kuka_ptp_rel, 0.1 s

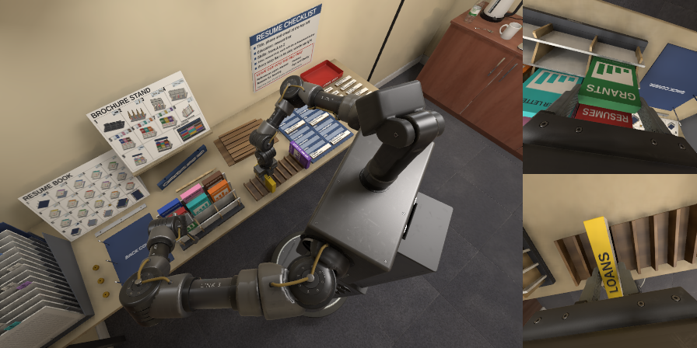R joints 75 18 -118 95 -57 -17 7, 445 -153 87, 0 1 -100, -36 -93 -1, 30. L joints 82 39 -115 90 -37 -18 115, 612 274 168, 40 -15 -91, 35 94 0, 95. Torso joints 920. Base. Camera 120 348 1184, 28 -40 -87, -85 -53 -3

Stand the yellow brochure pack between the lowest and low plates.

L: PTP_REL {A1 -0.33, A2 -0.10, A3 0.00, A4 -0.26, A5 0.28, A6 -0.08, A7 -0.20}
L: GRIP(84.8)
